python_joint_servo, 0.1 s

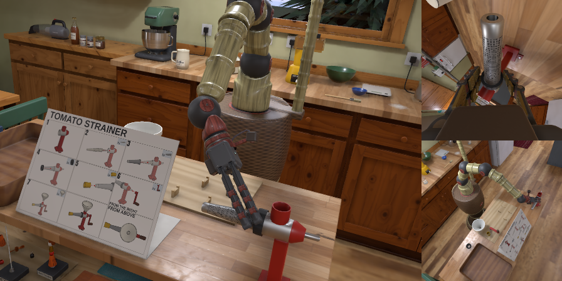R joints -5 31 39 61 73 40 28, 824 235 164, 40 65 -65, -85 1 -52, 58. Torso joints 247. Base. Camera 1537 371 641, -87 -31 -39, -37 93 9
arm.servo_j([-0.082, 0.541, 0.683, 1.059, 1.265, 0.698, 0.485])
arm.gripper.move(0.058)
torso.move(0.247)
base.move(0.000, 0.000, 0.000)

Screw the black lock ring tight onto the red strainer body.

arm.servo_j([-0.077, 0.723, 0.459, 0.997, 0.964, 0.886, 0.948])
arm.gripper.move(0.049)
